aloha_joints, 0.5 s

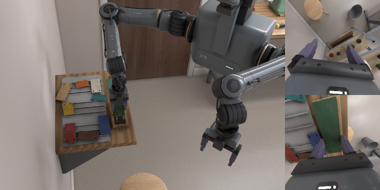R joints 94 70 -116 118 -70 -9 92, 367 -365 77, 0 0 -100, -70 71 0, 53. L joints 134 15 -137 69 -77 51 132, 584 219 412, 0 0 -100, 0 100 0, 94. Torso joints 591. Base. Camera 1282 329 1331, -60 -37 -71, -56 83 5
[2.346, 0.254, -2.389, 1.213, -1.352, 0.888, 2.309, 1.00, 1.648, 1.222, -2.030, 2.067, -1.216, -0.156, 1.606, 0.57, 0.591, 0.000, 0.000, 0.000]

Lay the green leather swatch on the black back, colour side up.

[2.351, 0.252, -2.395, 1.216, -1.346, 0.894, 2.312, 1.00, 1.659, 1.054, -2.019, 1.813, -1.201, -0.044, 1.537, 0.52, 0.589, 0.000, 0.000, 0.000]
